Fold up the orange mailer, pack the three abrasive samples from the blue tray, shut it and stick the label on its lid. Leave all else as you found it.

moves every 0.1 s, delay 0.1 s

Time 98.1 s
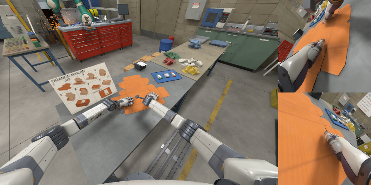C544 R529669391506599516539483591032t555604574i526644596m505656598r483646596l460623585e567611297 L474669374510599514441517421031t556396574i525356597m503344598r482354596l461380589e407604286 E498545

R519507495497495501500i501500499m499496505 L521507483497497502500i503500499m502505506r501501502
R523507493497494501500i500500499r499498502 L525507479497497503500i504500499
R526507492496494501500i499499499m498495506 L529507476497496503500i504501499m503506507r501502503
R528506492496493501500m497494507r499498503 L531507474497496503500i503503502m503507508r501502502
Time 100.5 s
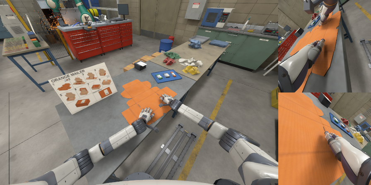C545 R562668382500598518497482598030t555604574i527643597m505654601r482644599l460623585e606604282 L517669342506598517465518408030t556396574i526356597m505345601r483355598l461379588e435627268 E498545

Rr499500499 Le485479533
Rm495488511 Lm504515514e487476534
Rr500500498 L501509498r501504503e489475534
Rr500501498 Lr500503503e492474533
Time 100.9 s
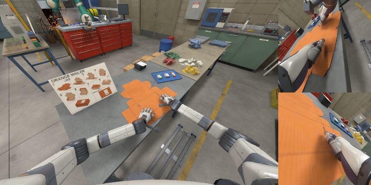C545 R562668382500598518497482598030t555604574i527643597m504653602r482643600l460623585e606605282 L518669342506598517465518408030t556396574i526357597m504346601r483356598l461379588e429620278 E498545

Rr500501497 Li501500500m505515514r500502503e495477528
R505509499495500500500r500501496 L502509496495500501500r500501502
R506510499495498500500r500502495 L505509494495499501500r500502503
R507509500495496500500m495489511r500502495 L510508490495498502500m505516514
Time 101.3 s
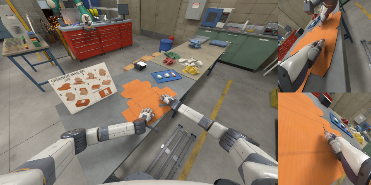C545 R562668382500598518496482598030t555604574i527643597m504654601r482644598l460623585e606604282 L518669342506598518466519408030t556396574i527356597m504346601r483356598l461379588e427613287 E498545

R507509500495494501500r500502497 L514508487495496502500m505516515r500502503
R507509502495491501500r500498503 L519509484495495502500r501501502e521505499
R507509503495489500500r500498504 L522509483494494501500r501500501l500501500
R506509504495487500500m499488512r500498504 L524508483495493502500m506516515
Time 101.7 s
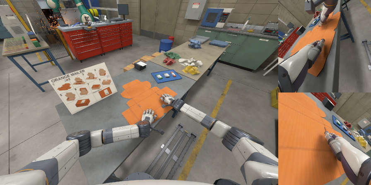C544 R563669383498598518487482597030t555604574i527644597m500654601r482646595l460623585e608602283 L522669339505598518472518406030t556396574i527356597m503346601r482356598l461379588e432615286 E498545

R504509504494486500500r500500501 L524508483495492502500r501502502
R502509504494486500500m500488511r500501500e502476520 L524509483495492501500i499500500m506517516r501505505l499496495
R500508504494486499500m502488512e500476522 L523509485495492501500r501504504
R499509504494486499500m504489512 L521509488495492501500m504517516r501501501l499496495e530503496
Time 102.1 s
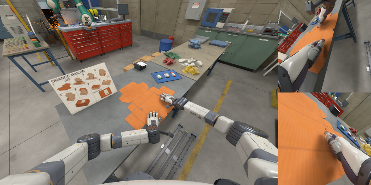C544 R564669385494598518468481593029t555604574i527643597m496652602r482645597l460623585e611596286 L532669332503598518485518403030t556396574i527356597m505346601r483355598l461381590e443619284 E498545

R497509503494487499500m506489511r500501499 L519509489495493501500m504518516e527499499
R497509503494489498500m507489511r500501498 L516508491495494501500r500501501e523498499
R496509502494491498500m508489511 L513508492495495501500i500501501m504519517e519500498
R495509501494493498500m508490510 L508508494495497501500m504519517e513501497
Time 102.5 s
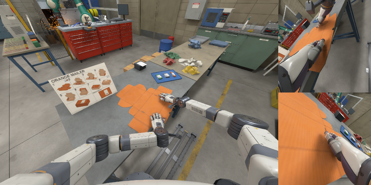C544 R564669386492598518455481587029t555604574i527643597m497652603r482646597l460623585e610590292 L538669329501598518494518402031t556396574i526356596m505345600r483355597l461380588e453619283 E498545

R495509500494495498500m508490510r500501498 L505508496m503520518
Rm509491510 L502508497495500500500
Rm509491510 Li501501501r499502501
R497509498494498498500m510491509r500502498 Lm503520518
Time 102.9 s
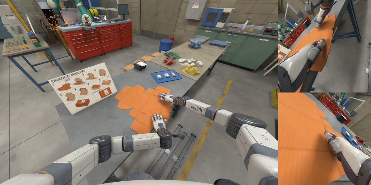C544 R564669387491598517451481585029t555604574i527643597m500652603r483643600l460623585e610589292 L540669328500598518497518402030t556396574i526356596m505346601r483355597l461380588e457619282 E498545

Rm510491509
Rm510491509r499502497 Lm503521519r500503503
Rm510490509r499503496 Lr500502502
Rm509491509 Le500495508
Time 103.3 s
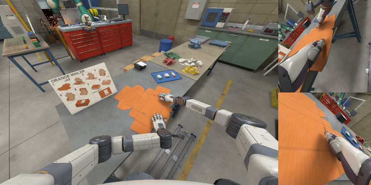C545 R564669387491598517451481585030t555604574i527643597m504654602r482645598l460623585e610589292 L540669328501598519498519402030t556396574i527357597m505346601r482356598l461380588e457619282 E498545

Rr500500499 Lm502521518r500501502e500488517
Rm508490510 L500509499e500482523
Le501480523
R496508497495496498500m507490510 L502508497494500500500e504482519
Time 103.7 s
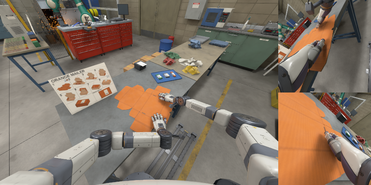C545 R564669387491598516451481585030t555604574i527644597m505654601r482644599l460623585e609589293 L541669328501598519498519402030t556396574i527357597m504346602r482356598l461380588e457615287 E498545

R495508497495495498500r500501498 L505508495493499501500m503521518r501500501e509488511
R493509496495492498500r500501497 L510508493493497501500i499500500e515495502
R492509496495490497500 L516509490494496500500r501500500e520500495
R492509496495489497500m506490509r501501497 L517509490494496500500m504522518r501502502
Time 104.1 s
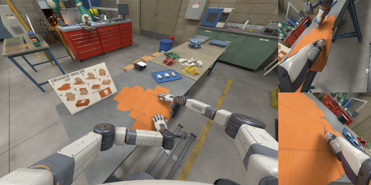C545 R563669387491598516448482584030t555604574i527643597m506654602r482644599l460623585e609590292 L542669327500598519500519402030t556396574i527357597m503346602r482355598l461379588e460610292 E498545

R492509497496490498500r501501496 L515509491494497500500
R493509497m505490509 L510508494r501500500
Rr501501497 Lm505522519
Rm505489510r500501500 Lm506522519
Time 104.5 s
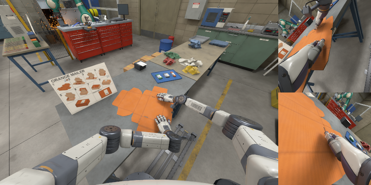C545 R561669386489598515441481578030t555604574i527643597m506653602r483644596l460623585e608592292 L548669324499598519506519402030t556396574i526357597m503347602r483356598l461379588e468610289 E498545

R497508498495497497500m504489511r500498503
Rr500499502
Rm504488511 Lm506522519
Rm504489511 Lm507522519r500500499
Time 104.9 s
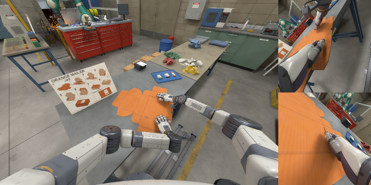C544 R561668386490598515440482578030t555604574i527643597m505653602r483644598l460623585e608592292 L548669324499598519506519402030t556396574i526357597m503346602r483355598l461379588e468610289 E498545

R500509500496499498500 L498509501
R503510502496500498500m504490510 L495509504494502500500e491504499
R505509504495502498500 L493509507494503500500r499500500e487506498
R505509505495502497500 L492509508494504500500e487506498
R504509504m500490510 L494510508m504521517e490504499
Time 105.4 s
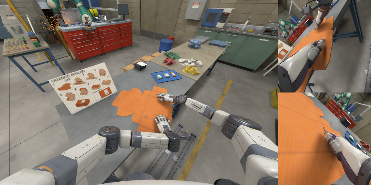C544 R562668387489598515442481579030t555604574i527643597m510653602r483645597l460623585e607592293 L547668325499598519505519402029t556396574i526357597m506348603r483355597l461379588e466611290 E498545

Rm496490510
Rm494490510
Rm493490511 Lm501517514
Rm493490511 Lm501516513l500501500
R504510502496501498500m492490511 L496512504m500515512
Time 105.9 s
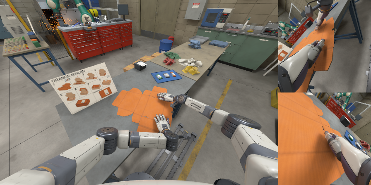C544 R563668388490598515442482580029t555604574i527643597m511653602r483645597l460623585e607592294 L546668327500598521502521402028t556396574i526357597m508350606r482355597l461379588e464612289 E498545

R506510503496503498500m492490511 L494512506492502500500m499515512e492503499
R507510503495504498500m491490510 L492511508m499514512l499496495e489505498
R508509504495505498500m493489511 L491510508492502500500m498514512e488506497
Rm492489511 L492510507492502501500e490504498
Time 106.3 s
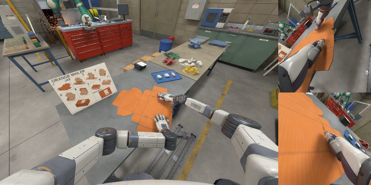C544 R563669388491598515444482581030t555604574i527644597m510654601r483645597l460623585e607592294 L545668327500598520500520402029t556396574i526357597m509349604r482355597l461381591e462613289 E498545

R507509502496503499500m492490511 L494510505493501501500m497514513
Rm491489511 L496510504m496514513
Rm490489511
R505508502496502498500m490490510 Lm495513513
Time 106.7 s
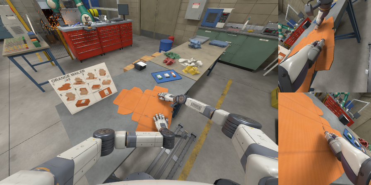C544 R564669389491598515446482582031t555604574i527644597m509655600r483645597l460623585e607592293 L544668328500598519498519402029t556396574i526357597m510348603r482355597l461379588e461614288 E498545

Rm489488511 Lm494513513
hold
Rm491487512 Lm493514513
R504507500 L496507503m493513513
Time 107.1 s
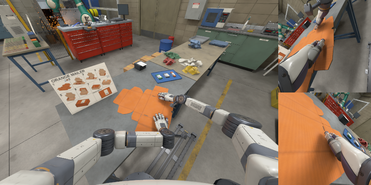C544 R564669389491598515446482582030t555604574i527644597m504654601r483645597l460623585e607591294 L544669328500598519498519402030t556396574i526357597m508346602r482355597l461379588e460614288 E498545

R504499500m492487512e503489505 L496498503m492514513
R505490500 L496488503
R504479499m495488511 L492478504495500500500m492513511
R501474493m496491508 L486473504497502499500m495511509
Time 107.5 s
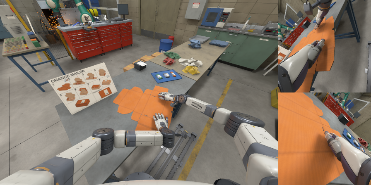C545 R564667388492599514446483583028t555604574i527643597m499649606r483645597l460623585e609588293 L543666328500599517497517402027t556396574i526357597m503352607r482355597l461379588e459613288 E498545

R497474479499500500500m502500500 L472475508499507498500m499500500
R495480463500498501500m507508493 L458482513501513497500m504492494e439489514
R494486452m508510491 L447489517502516496500m505487488e425484512
R493490447500498501500m505508492 L443491517503518496500m504491492e420480506
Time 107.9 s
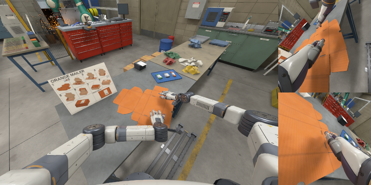C545 R564657380492599513446484583025t555604574i527643597m499644610r483645597l460623585e617581289 L533657331503599516489516402024t556396574i526357597m500357612r482355597l460379588e445610292 E498545

R492491445500498502500m502505495 L441492513503518496500m502494493e420477498
R492492445500497502500 L441492509503518496500e423473491
R492492445500497502500 L441493504503518497500e426470484
R493492445501497501500 L440493501503518497500l500501500e430467478
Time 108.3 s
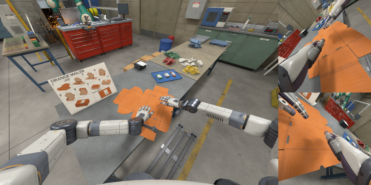C545 R561653359490598514444483581030t555604574i527643597m504653602r483645597l460623585e628578275 L511654336513598518466521408029t556396574i526357597m504347603r482355597l460379588e414601293 E498545

R493493445501498502500 L440494499503518497500e436464474
R494495446501497502500 L440493499504518497500e442461472
R496501445501496502500 L439493499504518497500l499496495
R498506446502495502500 L440493499503518497500
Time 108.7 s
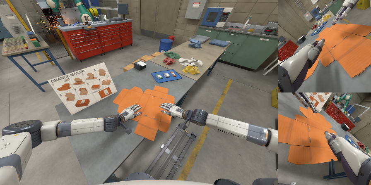C545 R558650337487598515441480578030t555604574i527643597m504653602r483645597l460623585e635575261 L488651336521596519445527421030t556396574i526357597m504347602r482355597l461382591e388587283 E498545

R500510447502495503500 L442496501503517497500
R501512448502494503500 L444501503503515498500
R501513452502494503500e506491475 L448506504503513498500
R501512456502495502500e504493478 L453509505502512499500
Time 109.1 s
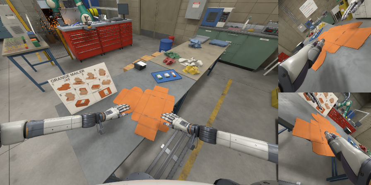C545 R558653317483597518437475574030t555604574i527643597m504653602r483645597l460623585e639571248 L464649336528594518430533437030t556396574i526357597m504347602r482355597l460380588e374571274 E498545

R500511458502496502500e502495480 L455511505502511499500
R498511459503496502500e502497479 L456512505502511500500
R496511459503495502500e500501479 L456512504502510500500
R494512456503494502500e499504475 L453513505502511499500
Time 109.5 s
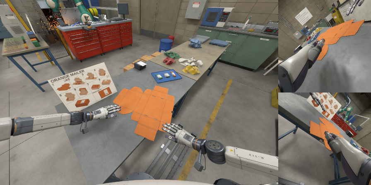C545 R557657300479596520433471569030t555604574i527643597m504653602r483645597l460623585e640569239 L446653338532593517421536450030t556396574i526357597m504347602r482355597l460379588e371564272 E498545

R492513452503494502500e498505473 L449514505503512499500
R493511460503495502500 L457512504502511500500e503508502
R496506478 L477506502501506500500e502506502
L494502501e501503501
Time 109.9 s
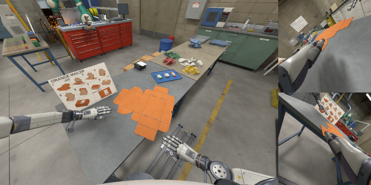C545 R554662283475594522429466562030t555604574i527643597m504653602r483645597l460623585e640571230 L428658340536592515415539464030t556396574i526357597m504347602r482355597l460379588e372565273 E498545

hold
hold
hold
L500500500
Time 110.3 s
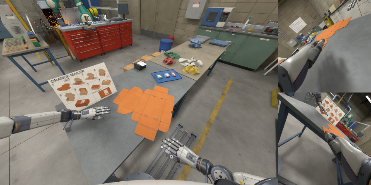C545 R554662281474594523429466561030t555604574i527643597m504653602r483645597l460623585e639571230 L426658340536592515414539466030t556396574i526357597m504347602r482355597l460379588e372566273 E498545

R499509501 L501505501
R496523502 L504514502
R494535503 L507522502
R493539504 L507524502
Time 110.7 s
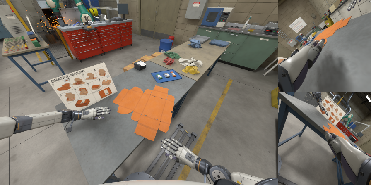C545 R554666281474594523429466561030t555604574i527643597m504653602r483645597l460623585e638575228 L427660340536592515414539466030t556396574i526357597m504347602r482355597l460379588e373567274 E498545

R491535507 L507524503
R487527511 L506524503
R480517516e478536485 L505520502
R473507520e463546463 L503510501
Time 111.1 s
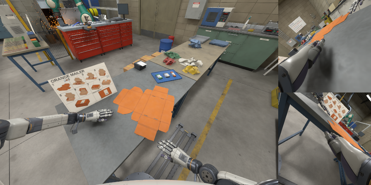C545 R550680284474594523429466561030t555604574i527643597m504653602r483645597l460623585e632589226 L429670341536592514414539466030t556396574i526357597m504347602r482355597l460379588e377574277 E498545

R473496521500500501500e456545455 Ll500501500
R480488518
R486478514502500502500
R493471509502500502500 Ll499496495
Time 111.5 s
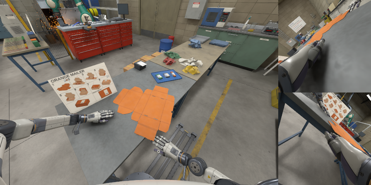C545 R540679292473594522429465561030t555604574i527643597m504653602r483645597l460623585e618605213 L430672342536592515415539466030t556396574i526357597m504347602r482355597l461381590e378576279 E498545

R498465506503500503500
R498462504503500503500e504492492
R498462503503500503500e506491494 L500500500
R498463503502500503500e505492494
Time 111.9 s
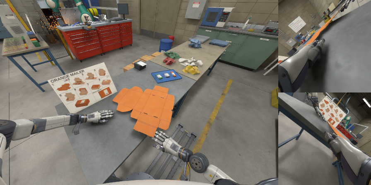C545 R538667295470592526430461560030t555604574i527643597m504653602r483645597l460623585e616605208 L430672341536592515414539466030t556396574i526357597m504347602r482355597l460380589e378576278 E498545

R498462504503500503500e504492494
R498462504503500503500e504492495
R499470503502500503500
R500485501
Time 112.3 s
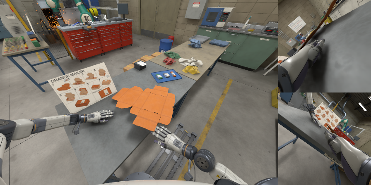C545 R537651296467590529432456558030t555604574i527643597m504653602r483645597l460623585e617602205 L430672342536592515414539466030t556396574i526357597m504347602r482355597l460379588e378576278 E498545

hold
Rr499501499
Ll500498497
L502500501
L514500507
